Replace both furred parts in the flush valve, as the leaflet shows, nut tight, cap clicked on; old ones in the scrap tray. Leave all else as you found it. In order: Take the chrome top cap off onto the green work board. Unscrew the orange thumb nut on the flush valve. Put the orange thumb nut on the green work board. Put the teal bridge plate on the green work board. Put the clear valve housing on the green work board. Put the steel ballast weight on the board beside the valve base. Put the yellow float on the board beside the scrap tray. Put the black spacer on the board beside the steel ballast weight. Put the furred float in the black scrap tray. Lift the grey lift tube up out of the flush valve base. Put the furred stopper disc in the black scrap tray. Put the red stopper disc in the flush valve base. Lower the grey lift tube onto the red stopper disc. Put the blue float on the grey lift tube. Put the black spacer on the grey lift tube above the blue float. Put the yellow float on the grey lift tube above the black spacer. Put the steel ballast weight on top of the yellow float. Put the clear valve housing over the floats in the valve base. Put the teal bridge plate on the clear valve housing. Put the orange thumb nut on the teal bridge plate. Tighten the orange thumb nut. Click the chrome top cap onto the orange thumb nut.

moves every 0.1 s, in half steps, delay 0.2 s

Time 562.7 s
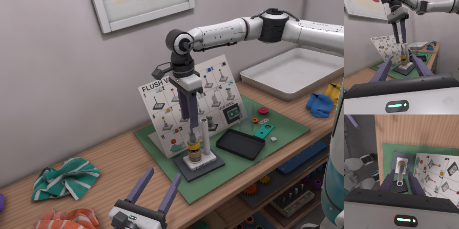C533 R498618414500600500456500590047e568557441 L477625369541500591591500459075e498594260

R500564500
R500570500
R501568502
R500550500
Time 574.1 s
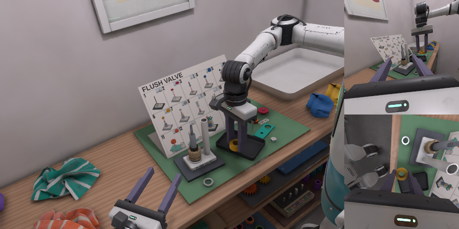C533 R535647406500600500451500587042e587570460 L477625369541500591591500459075e498594260

R486576518500498500500
R491552511
R497532503
R500514500
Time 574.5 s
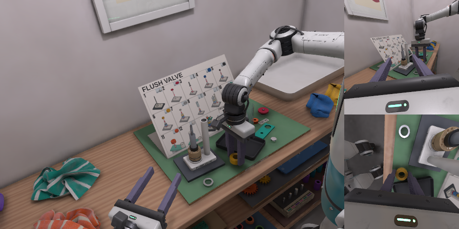C533 R534663409501600500450501587042e587578459 L477625369541500591591500459075e498594260

hold
hold
R498498501500500500511
hold
R500500500
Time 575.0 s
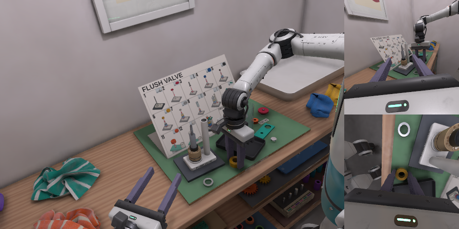C533 R534665409500600500450500586042e587579459 L477625369541500591591500459075e498594260

hold
hold
hold
hold
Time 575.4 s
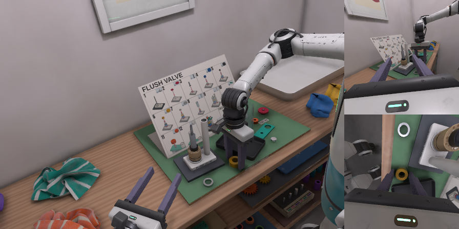C533 R534665409500600500450500586053e587579459 L477625369541500591591500459075e498594260

hold
R500482500
R502464499500500500491
R506444492
R511430487
R507414481500502500500
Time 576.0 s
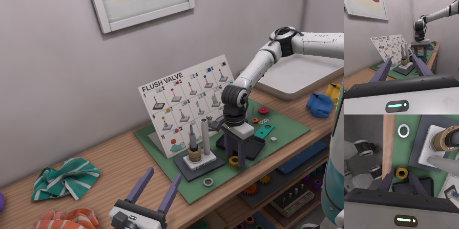C533 R534660409500600500450500586053e587575460 L477625369541500591591500459075e498594260

R496404478500504500500
R476402482500504500500
R458404489499504498500
R440412500499504498500
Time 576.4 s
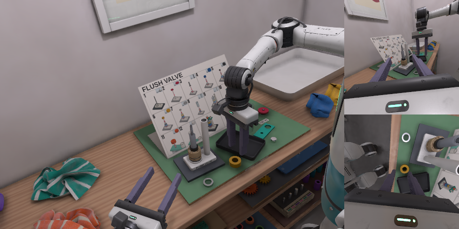C533 R534640405499600500451500587044e585566459 L477625369541500591591500459075e498594260

R429420507
R421432514500504500500
R414444520
R409466529501504502500
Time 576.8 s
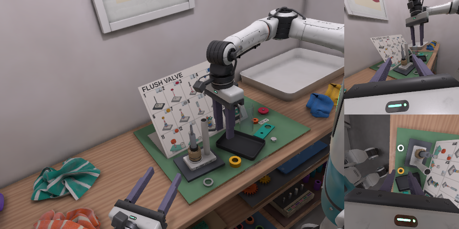C533 R520622405500600500454501589044e578558451 L477625369541500591591500459075e498594260

R413486537
R434506533502502501500
R459516524502502501500
R481514514
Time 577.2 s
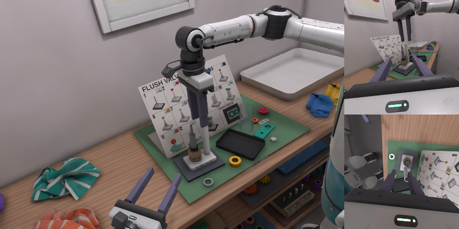C533 R502615412501600499456501590044e569556442 L477625369541500591591500459075e498594260

hold
hold
hold
R498516501
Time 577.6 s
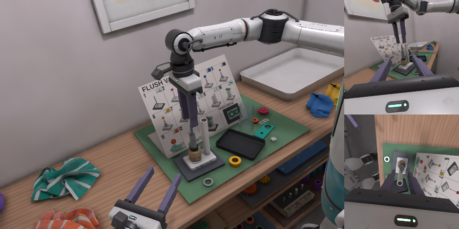C533 R498617414500600500457500590044e568557441 L477625369541500591591500459075e498594260

R498536501
R500564500
R500586500
R500596500
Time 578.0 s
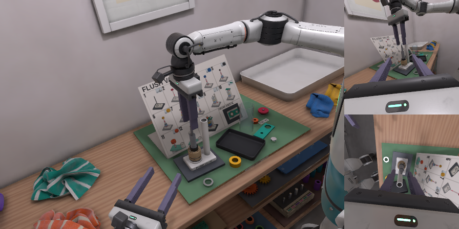C533 R498625414500600500457500590044e568561441 L477625369541500591591500459075e498594260

R500592500
R500570500
R500544500
R500520500
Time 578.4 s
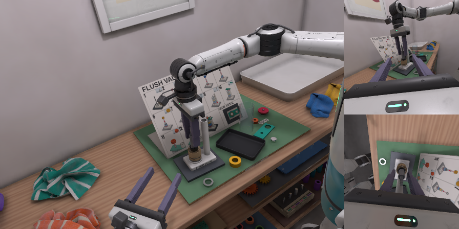C533 R498643414500600500457500590044e568571442 L477625369541500591591500459075e498594260

hold
hold
R500500500500500500484
hold
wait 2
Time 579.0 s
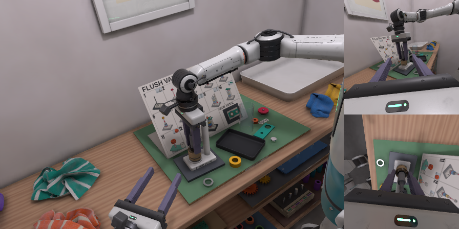C533 R498646414500600500457500590044e568572442 L477625369541500591591500459075e498594260

hold
hold
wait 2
R500482500
R500458500
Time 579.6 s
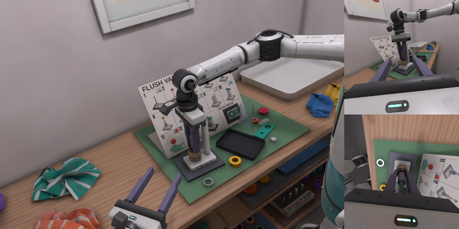C533 R498646414500600500457500590030e568572442 L477625369541500591591500459075e498594260

R500428500
R500406500
R500392500
R502394499
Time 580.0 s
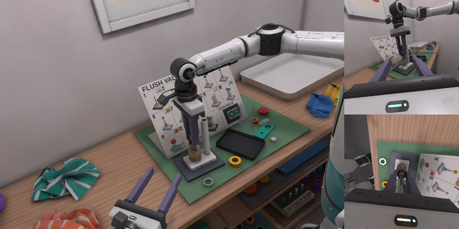C533 R498632414500600500457500590030e568565442 L477625369541500591591500459075e498594260

R505412496499504498500e504448491
R511438493499510498500
R526480480500520500500
R541520468500528500500
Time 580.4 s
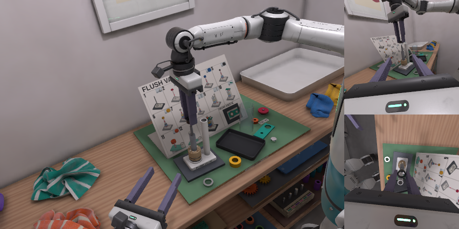C533 R500612413500600500462500592030e569554441 L477625369541500591591500459075e498594260

R548546464500534500500
R548558464500538500500
R543566467499538498500
R538568471498538499500
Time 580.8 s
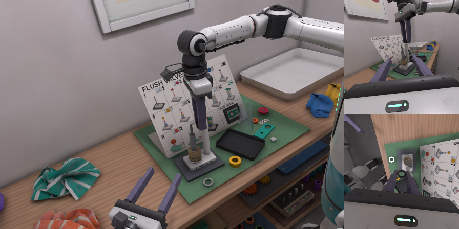C533 R509621406499600501483499599030e572557446 L477625369541500591591500459075e498594260

R534572474498538501500
R531574477500538500500
R528576480499538498500
R522578482499538498500
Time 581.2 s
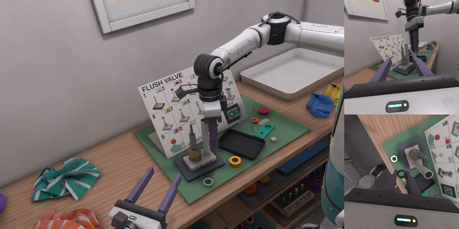C533 R517636400500600500512500599030e574563449 L477625369541500591591500459075e498594260

R517580487500538500500
R514580490500536500500
R507574496500532500500
R501566498500524500500
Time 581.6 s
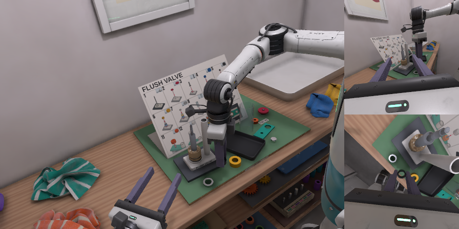C533 R521654397500600500540500592030e573572448 L477625369541500591591500459075e498594260

R500550500501512502500
R500530500
R500514500
hold
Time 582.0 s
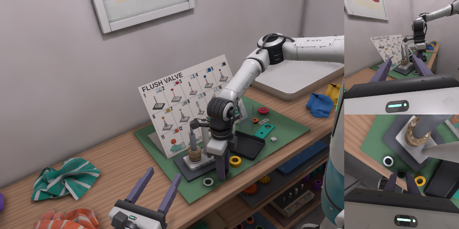C533 R521665396500600500550500587030e573578447 L477625369541500591591500459075e498594260

hold
hold
hold
R500498500500500500511
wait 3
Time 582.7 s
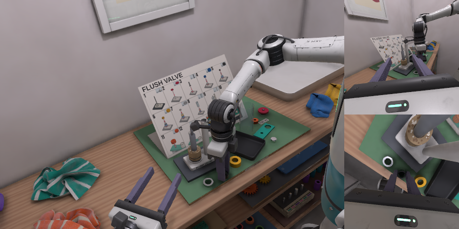C533 R521666396500600500549500587039e573578447 L477625369541500591591500459075e498594260

hold
hold
R500484500
R500466500500498500518
R500442500500488500500
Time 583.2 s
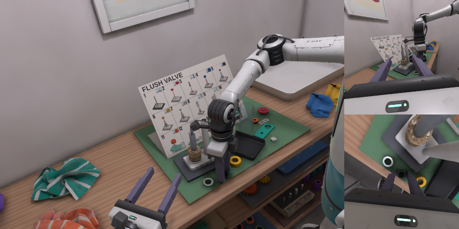C533 R521664396500600500549500587041e573578447 L477625369541500591591500459075e498594260

R499426502499478498500
R495416504499470498500
R493416504500464500500
R490418509500464500500
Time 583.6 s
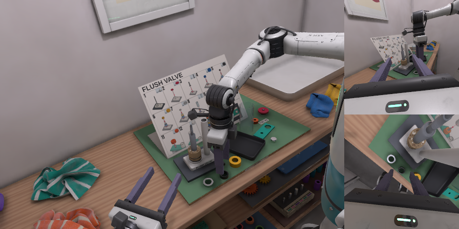C533 R520649397500600500536500593059e574570449 L477625369541500591591500459075e498594260

R485418512500464500500
R480420516500464500500
R474422520500464500500
R469426523499464498500
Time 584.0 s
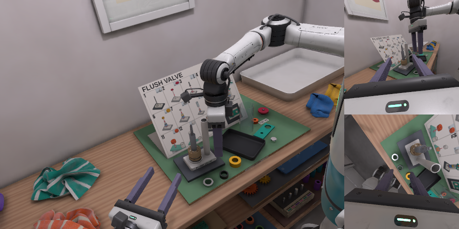C533 R517629400500600500506500600059e574561449 L477625369541500591591500459075e498594260

R462432527500466500500
R453442534500466500500 L500500500
R449454539500464500500
R443478543500464500500
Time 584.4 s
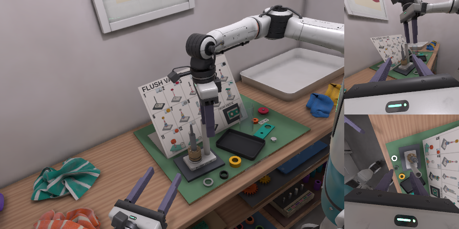C533 R509616406500600499483501598059e572555446 L477625369541500591591500459075e498594260

R447504542502468501500
R464522529502476501500
R485526512501484502500
R495518504501492502500
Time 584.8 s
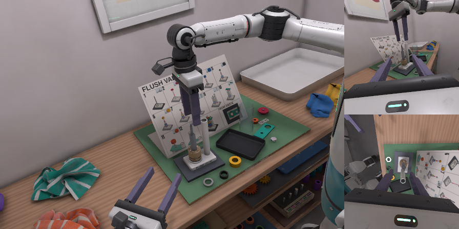C533 R499615414501600500460501592059e568556441 L477625369541500591591500459075e498594260

hold
hold
R499500498500500500500
hold
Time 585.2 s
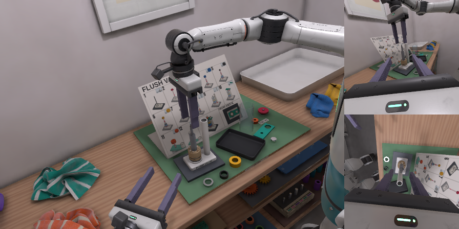C533 R498617414500600500457500590059e568557441 L477625369541500591591500459075e498594260

R500502500
R502518499
R502540499
R500572500
R500596500
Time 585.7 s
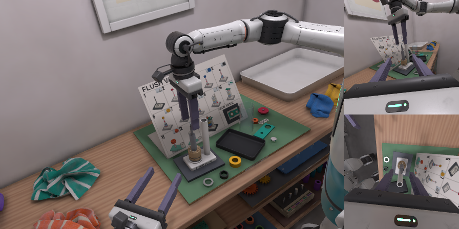C533 R498621414500600500457500590059e568559441 L477625369541500591591500459075e498594260

R500606500
R500602500
R500580500
R500552500
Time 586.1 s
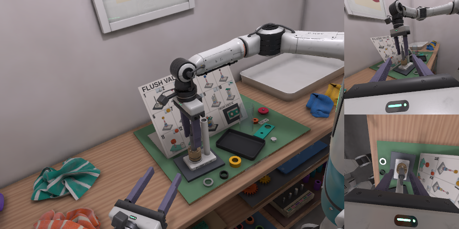C533 R498643414500600500457500590059e568570442 L477625369541500591591500459075e498594260

R498524501
hold
hold
R502498499500500500460
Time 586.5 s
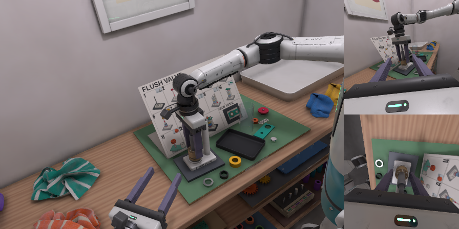C533 R498650414500600500457500590059e567574441 L477625369541500591591500459075e498594260

R500498500500500500460
R500500500500500500460
hold
R500500500500500500460
R500500500500500500490
R500500500500500500490
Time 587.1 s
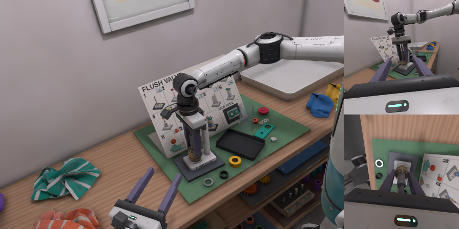C533 R498650414500600500457500590045e568574442 L477625369541500591591500459075e498594260

R500500500500500500490
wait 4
R500486500 L500500500500500500483
R500468500 L501500502
R500442500 L506498515
R500420500 L515496533
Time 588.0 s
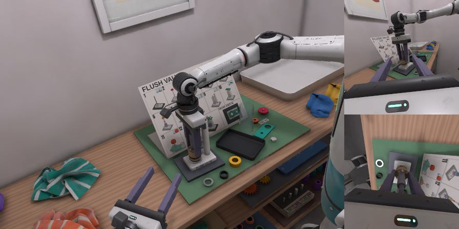C533 R498647414500600500457500590045e568572442 L477625369541500591591500459075e498594260

R500406500 L527492559
R500404500 L536490579500500500500e486506531
R500408500e500448492 L542490592e484506540
R500414500 L543490594e486512545
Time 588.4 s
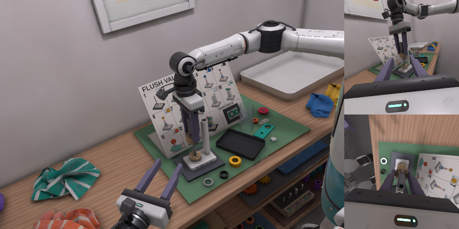C533 R498628414500600500457500590045e568563442 L483624381542500591591500458058e497595264

R500434500 L543488594e487514551
R500460500 L541488595e488512555
R500482500 L541488595e490512561
L538490587e492512560
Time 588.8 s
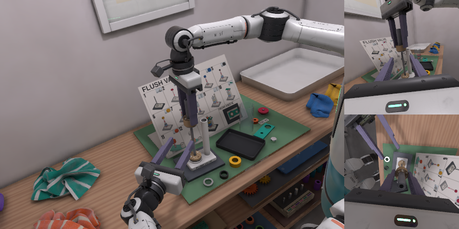C533 R498613414500600500457500590045e568555440 L492621402542500591591500458058e494598276

L528492565e494508547
L519496540e498504530
L510498520
hold
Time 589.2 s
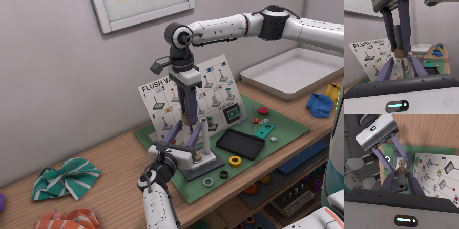C533 R498613414500600500457500590045e568554440 L499620416542500591591500458058e493599286

hold
hold
L501498498
L501498498500500500460
L501498498500500500460
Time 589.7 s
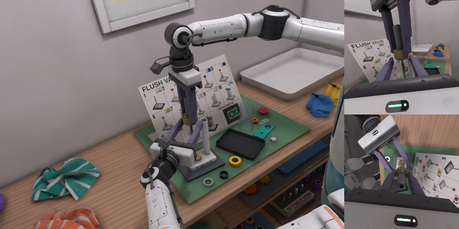C533 R498613414500600500457500590045e568554440 L500620417542500591591500458058e493599286

L500500500500500500460
L500500500
L500500500500500500460
L500500500500500500490
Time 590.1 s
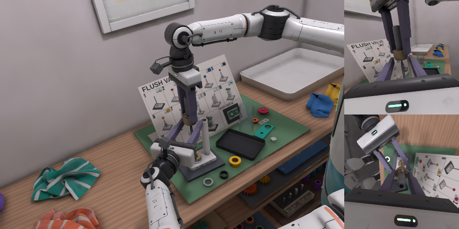C533 R498613414500600500457500590045e568554440 L500619417542500591591500458039e493599286

L500500500500500500490
L500500500500500500490
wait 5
R500490500
R500480500
R500470500
R500462500 L500502500500500500500
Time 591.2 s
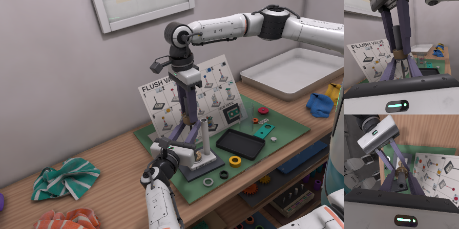C533 R498611414500600500457500590045e568553440 L500619417542500591591500458039e493599286

R500450500
R500442500
R500438500
R500438500
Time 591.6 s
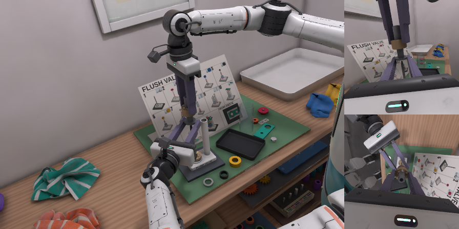C533 R498601414500600500457500590045e568549438 L500619417542500591591500458039e493599286

R500438500
R500440500
R500450500
R500464500
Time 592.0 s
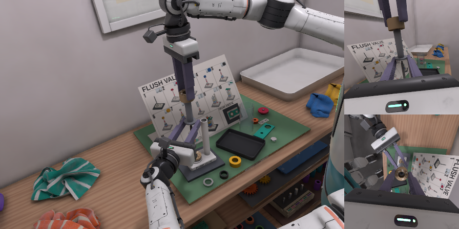C533 R498588414500600500457500590045e568542433 L500619417542500591591500458039e493599286

R500484500
hold
hold
hold
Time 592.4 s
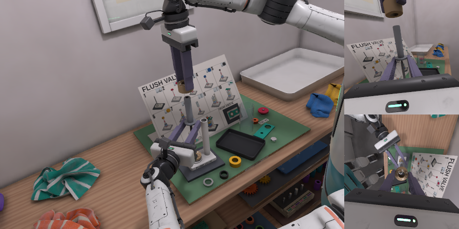C533 R498583414500600500457500590045e567540431 L500619417542500591591500458039e493599286

hold
hold
R501502502
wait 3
R507490502500504500500e509488502 L494502485
R517484510500510500500e520480513 L485504469
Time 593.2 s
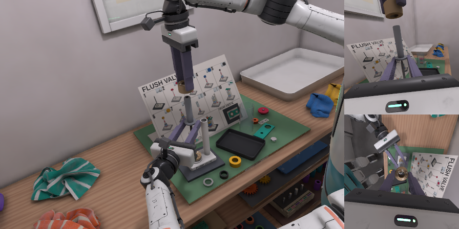C533 R498584414500600500457500590045e567540431 L500619417542500591591500458039e493599286

R537500523500520500500e537488546 L477506448
R557528534500528500500 L469508434
R565550540498532501500 L465508427
R565562540498534499500 L465508427
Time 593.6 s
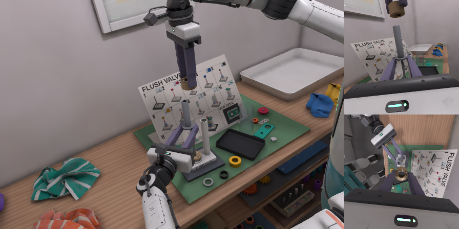C533 R504584418500600501467499594045e575538441 L496620408541500591591500459039e493598278

R562572537499536498500 L467510424
R557576534499536498500 L467510424e508486461
R552578531499536498500 L465510425e507484465
R550582530499536498500 L465510425
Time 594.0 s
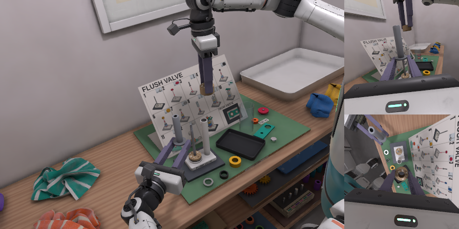C533 R518598426499600500493500600045e588545456 L488623392541500591591500459039e496596268

R545586527499534498500 L465510425
R542588524500534500500 L466508430
R537590521500536500500 L474508445
R533592520500536500500 L484506463
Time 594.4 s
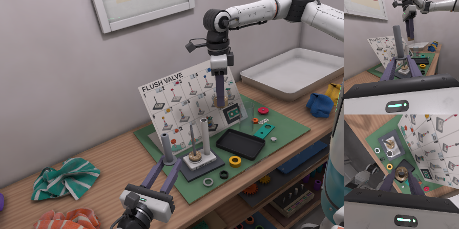C533 R528616432500600500520500598045e598553464 L480624375541500591591500459039e498594261

R526594518500534500500 L491502482
R521596515500534500500
R517598510500536500500
R512596507500534500500
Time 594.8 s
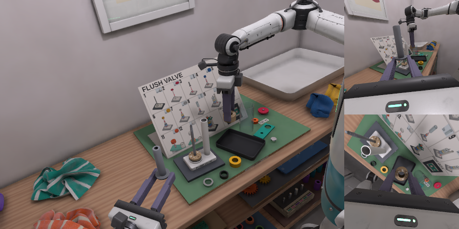C533 R535637436500600500545500589045e604562468 L477625368542500591591500458039e498594260

R505586503500524500500
R501572502500514500500
R500550500
R500528500
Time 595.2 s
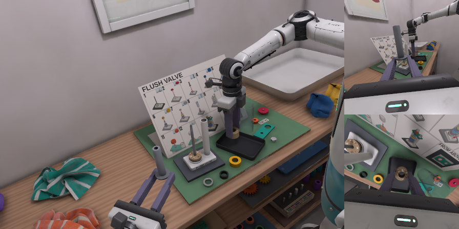C533 R537657437500600499564500577045e603571468 L477625368541500591591500459039e498594260

R500510500
hold
hold
hold
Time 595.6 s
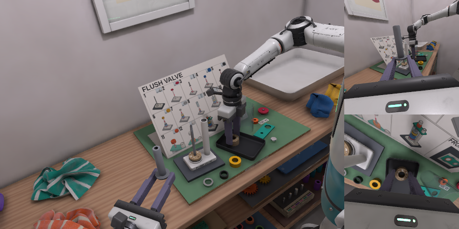C533 R537662438500600499564500576045e603573468 L477625369542500591591500458039e498594260

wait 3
R500500500502500499511
hold
R500500500500500500500
hold
hold
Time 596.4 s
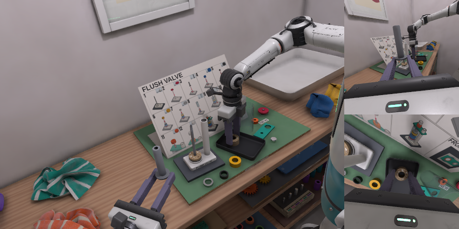C533 R537662438500600500565500576047e603573468 L477625369542500591591500458039e498594260

hold
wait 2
R500482500
R499462498501502502503
R499440498503512503500
